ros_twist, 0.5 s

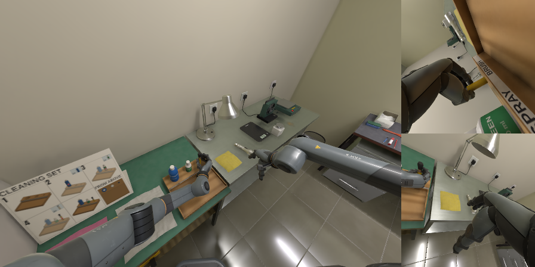R 486 -299 241, 0 0 -100, 100 0 0, 96, tips 17 -13 122, 29 106 123, 6 107 125, -18 107 121. L 651 -32 94, 87 45 -18, -45 89 4, 13, tips 16 -30 123, 25 -60 125, 6 -60 125, -14 -60 121. Camera 132 -5 803, 73 -4 -68, -6 -100 0

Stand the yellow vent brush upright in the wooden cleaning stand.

right_twist: {linear: {x: 0.000, y: 0.000, z: 0.000}, angular: {x: 0.00, y: 0.00, z: 0.00}}
right_gripper: {position: 0.096}
right_thumb: {thumb_x: 0.000, thumb_y: 0.000, thumb_z: 0.000}
right_index: {index_x: 0.000, index_y: 0.000, index_z: 0.000}
right_middle: {middle_x: 0.000, middle_y: 0.000, middle_z: 0.000}
right_ring: {ring_x: 0.000, ring_y: 0.000, ring_z: 0.000}
left_twist: {linear: {x: 0.000, y: 0.000, z: 0.000}, angular: {x: 0.00, y: 0.00, z: 0.00}}
left_gripper: {position: 0.028}
left_thumb: {thumb_x: -0.001, thumb_y: 0.024, thumb_z: 0.002}
left_index: {index_x: 0.002, index_y: -0.024, index_z: 0.001}
left_middle: {middle_x: 0.000, middle_y: -0.020, middle_z: 0.000}
left_ring: {ring_x: -0.002, ring_y: -0.022, ring_z: 0.001}
